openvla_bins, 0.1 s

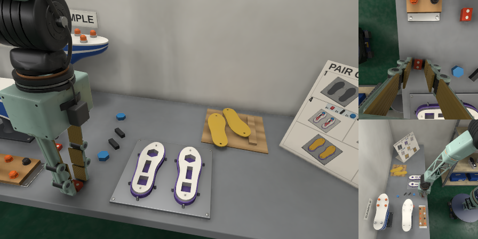R -239 132 528, -7 82 56, 29 -52 80, 34. Camera 453, 7 -82 -56

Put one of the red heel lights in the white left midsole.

128 128 128 128 128 128 19
